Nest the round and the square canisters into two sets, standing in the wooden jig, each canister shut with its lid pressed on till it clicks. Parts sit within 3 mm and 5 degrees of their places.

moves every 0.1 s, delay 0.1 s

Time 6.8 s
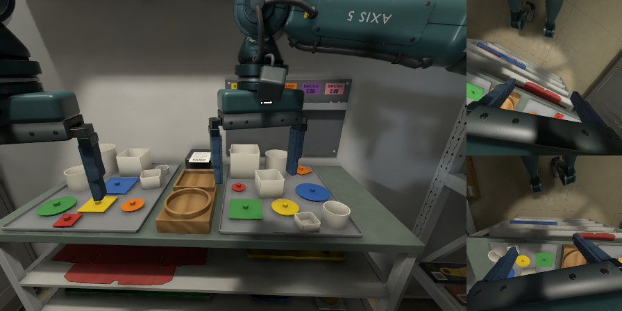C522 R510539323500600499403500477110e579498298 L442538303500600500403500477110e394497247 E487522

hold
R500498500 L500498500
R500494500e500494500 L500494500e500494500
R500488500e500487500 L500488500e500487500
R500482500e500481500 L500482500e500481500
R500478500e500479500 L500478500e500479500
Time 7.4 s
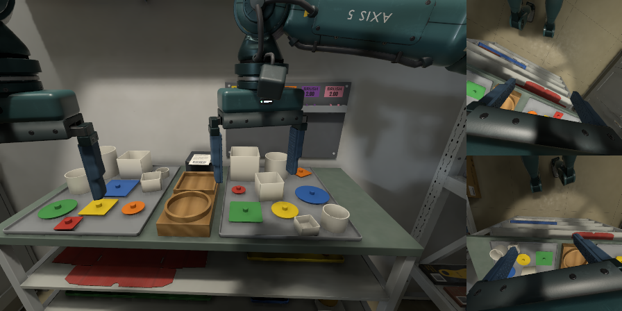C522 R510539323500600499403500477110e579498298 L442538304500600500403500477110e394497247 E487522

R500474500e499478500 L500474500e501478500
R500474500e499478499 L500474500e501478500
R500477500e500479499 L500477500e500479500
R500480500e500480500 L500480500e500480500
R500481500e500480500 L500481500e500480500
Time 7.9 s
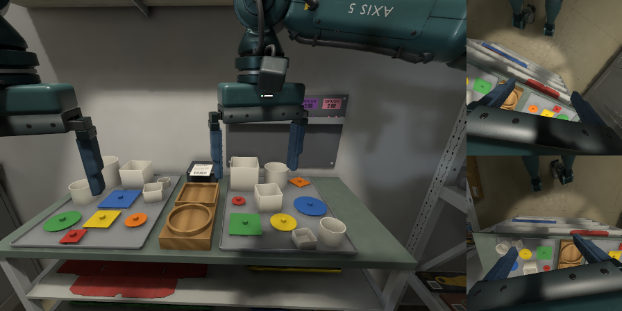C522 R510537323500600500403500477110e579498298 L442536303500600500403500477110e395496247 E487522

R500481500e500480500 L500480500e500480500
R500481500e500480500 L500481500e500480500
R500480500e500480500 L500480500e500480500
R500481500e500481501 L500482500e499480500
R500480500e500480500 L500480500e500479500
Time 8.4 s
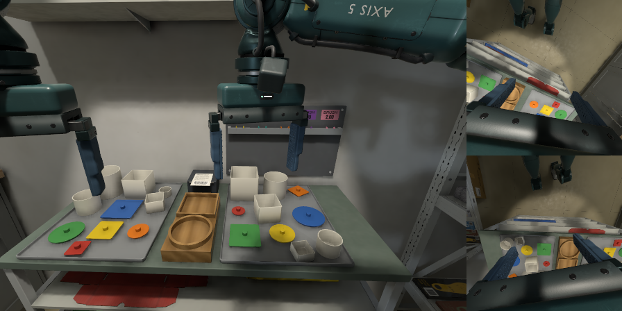C522 R510538323500600499403500477110e579498298 L442537303500600500403500477110e395496247 E487522

R500480500e500479500 L500480500e500480500
R500479500e500479500 L500479500e500480500
R500479500e500480500 L500479500e500480500
R500480500e500480500 L500480500e500480500
R500481500e500480500 L500481500e500480500
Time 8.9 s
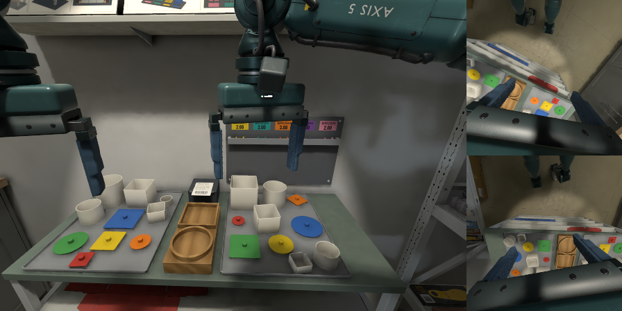C522 R511537323500600499403500477110e579498298 L442536303500600500403500477110e395496247 E487522

R500485500e501481501 L500484500e499481500
R500490500e501484501 L500489500e498484500
R500495500
hold
hold
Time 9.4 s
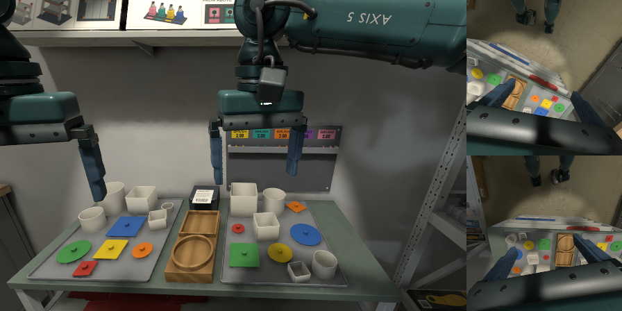C522 R510540323500600499403500477110e579498298 L442539303500600500403500477110e394497248 E487522

hold
hold
hold
B506502506
R500500500 B518505517
B532508530
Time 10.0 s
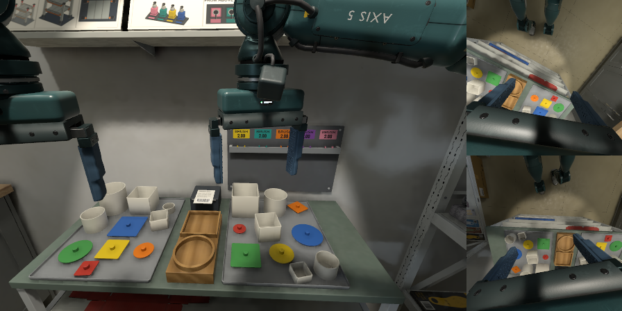C522 R510539323500600500403500477110e579498299 L442538304500600500403500477110e394497248 E487522

B544512541
B552515550
B557517555
B558518556
B556517554
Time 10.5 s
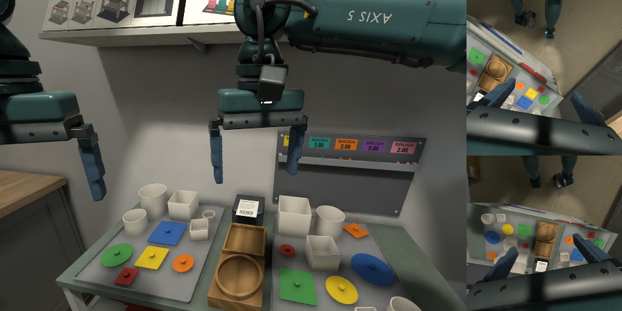C522 R510539323500600499403500477110e579498298 L442538303500600500403500476110e394497247 E487522

B551515550
B543512541
B531509530
B518505518
hold
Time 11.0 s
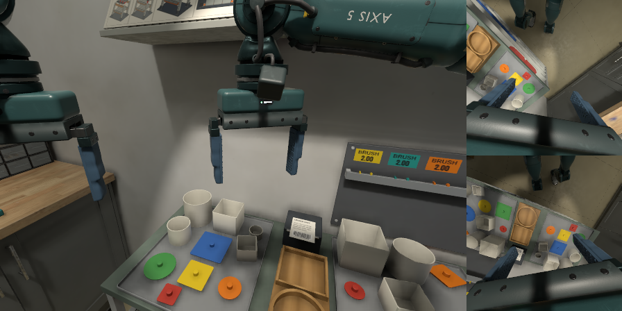C523 R511539323501600499403500477110e580498297 L442539303501600500403501477110e395497247 E487522

hold
hold
hold
hold
hold
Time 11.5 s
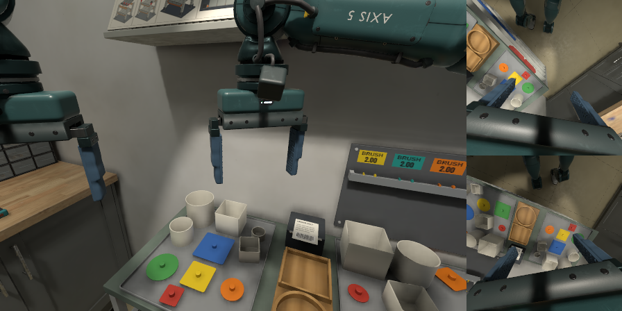C522 R510539323500600499403500477110e580498298 L442538303500600500403500476110e394497247 E487522

hold
E499501
E486513
E458536
E428562
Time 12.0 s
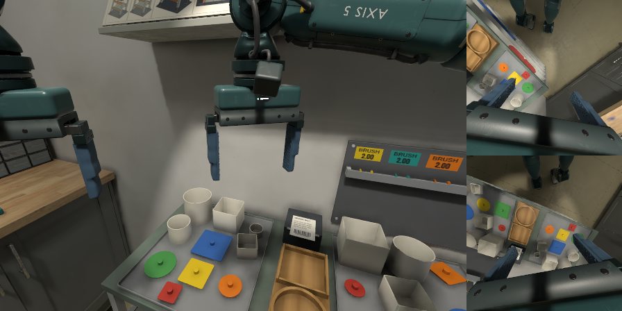C525 R505538323500600500404500472110e575497303 L438537300500600500404500471110e393495241 E483525

E409578
E412577
E436556
hold
hold
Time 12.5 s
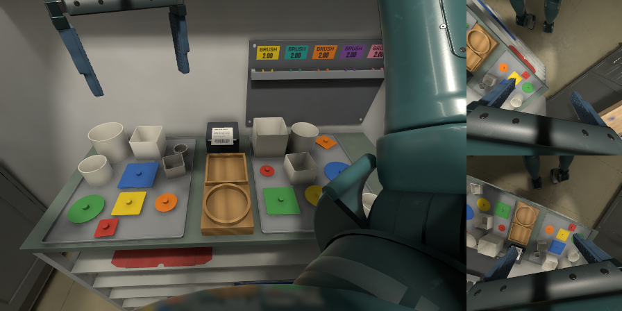C545 R467530320501600500422500437110e540489328 L414529272500600500423500436110e396488201 E461544

hold
hold
hold
hold
R496505500500500500460 L494500488
R490511499500500500460 L489500476
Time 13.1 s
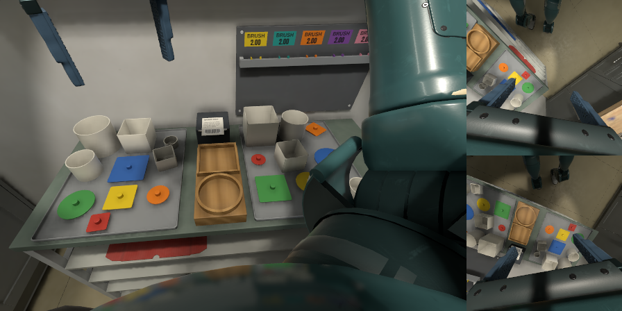C546 R465531320500600500424500436109e538489328 L412529269500600500424500435110e395488198 E460545

R480520497500500500460 L486500471
R472529497500500500460 L486500471
R467536498500500500460 L486500472e496509473
R464539498500500500460 L486499473
R463540497500500501460e464512498 L486499472
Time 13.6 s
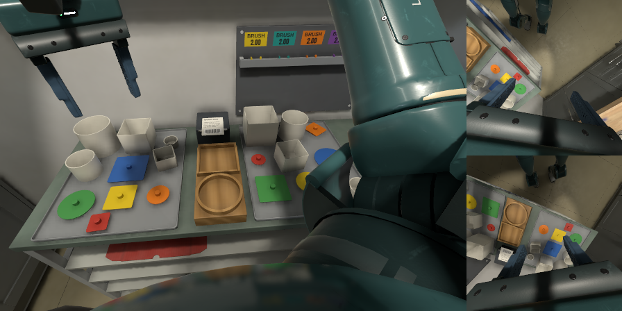C546 R450547318501600500424501436064e523494330 L405529254500600501424501435110e392494183 E460545

R462540497500500501463 L486500471
R463540497 L487500472
R463540497 L488500474
R462540498 L492500484
R462540497
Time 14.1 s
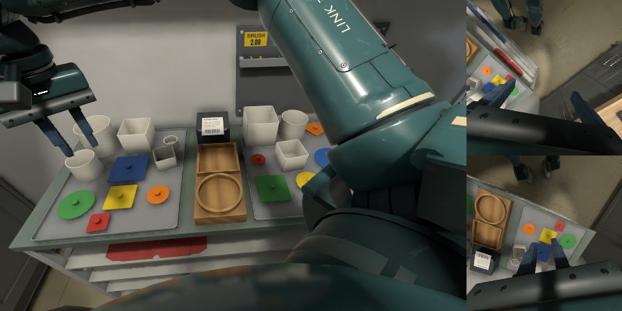C546 R430568317501600499423500436027e503504328 L399529241500600501424501435110e390502172 E460545

R464542498e465525488 L500499500
R468543498
R472546498501500501500
R476549499 L500501500
R482551499
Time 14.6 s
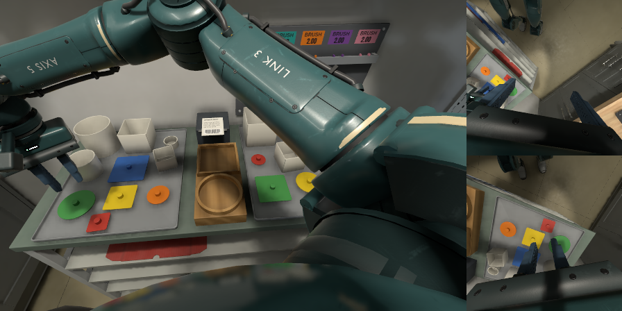C546 R413593315501600500424501436027e486521321 L399529240500600500424500435110e390502172 E460545

R488552500
R493549500
R497544500
R499533500500500501500
R500520501
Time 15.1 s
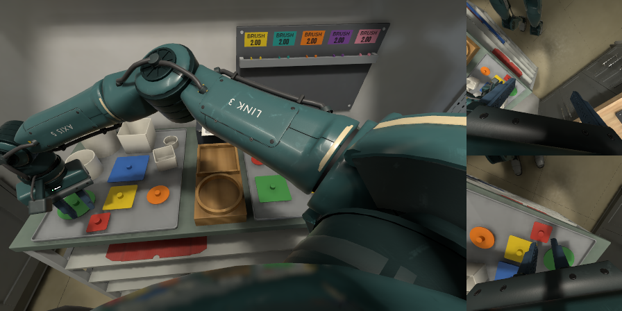C546 R410618315501600500424500436027e480537318 L399529240500600500424500435110e390502171 E460545

R500508501
R500502500
hold
hold
R502507501
R504514502
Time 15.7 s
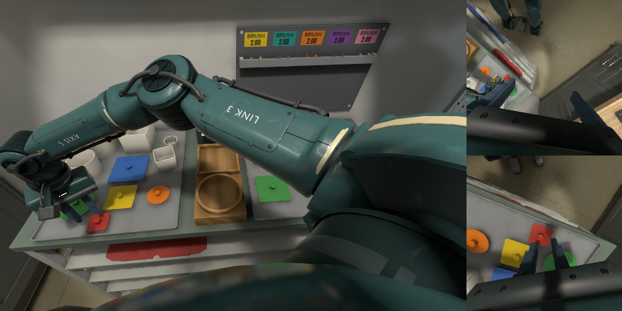C546 R410620315500600500424500436027e480539318 L399529240500600500424500435110e390502172 E460545

R505518502501500499500e499505498
R504517501
R502516500
R501515500
R501510500
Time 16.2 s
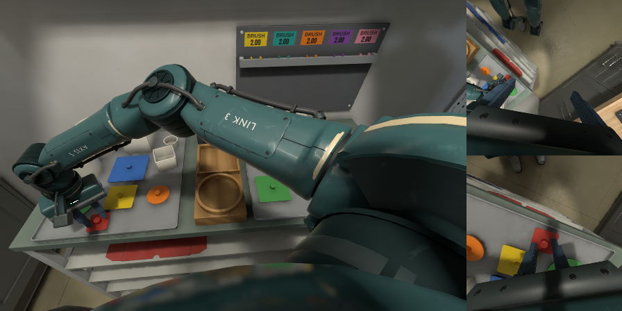C546 R412629316501600501424501436027e480543317 L399529240500600500424500435110e390502172 E460545

hold
hold
R501502500
R501498499500500500473
R501497499
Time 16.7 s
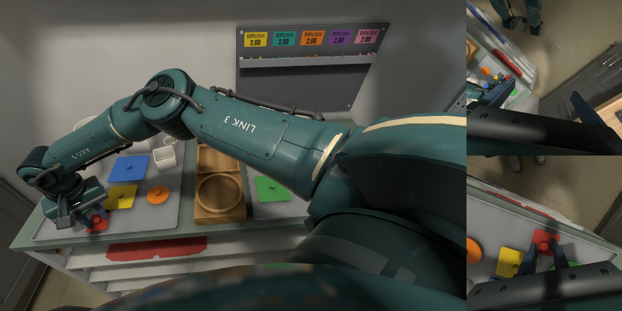C546 R412629316501600501424501436027e480542317 L399529240500600500424500435110e390502172 E460545

hold
hold
R500499500
R500494500
R501486500
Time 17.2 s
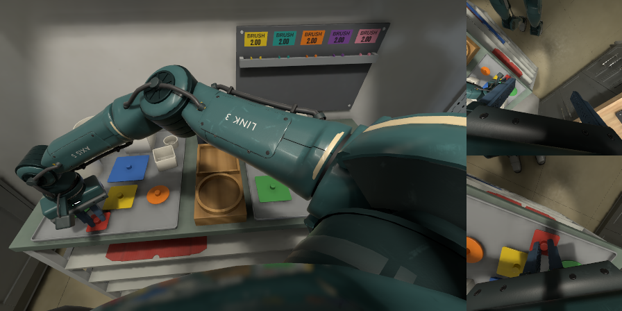C546 R412628315501600501424501435014e480541318 L399529240500600500424500435110e390502172 E460545

R505474501500503500500
R512465503500505499500
R524466505500507499500
R536474508499508500500
R547485510499510500500
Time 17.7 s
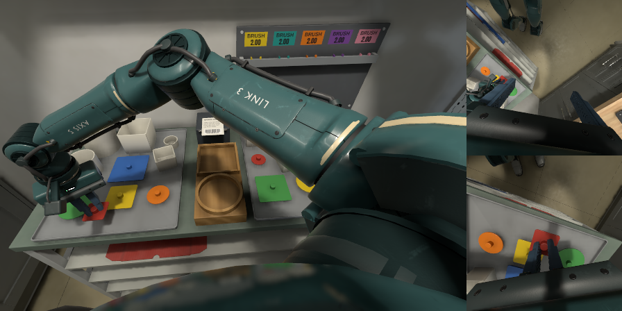C546 R420613317501600501419501442014e490526327 L399529240500600500424500435110e390502172 E460545

R552494511499511499500e540475524
R553499511500512499500e539479520
R554500512500513499500
R555501511499514500500e547495521
R554501510499514500500e552504521
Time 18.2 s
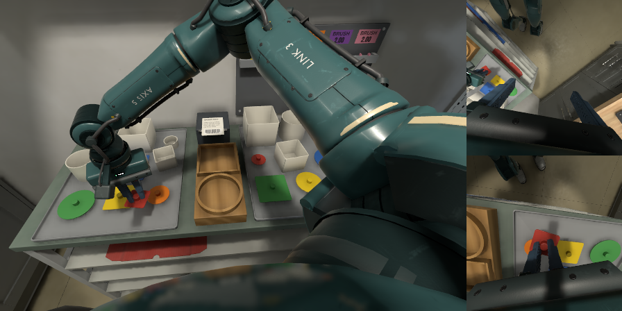C546 R448610323501600501408501461014e513517339 L399529240500600500424501435110e390502172 E460545

R553501509500515499500e553508518
R553500509500515499500e557512515
R553500508500516500500e561516511
R554501508500516500500e562516505
R553500508499516499500e561515499
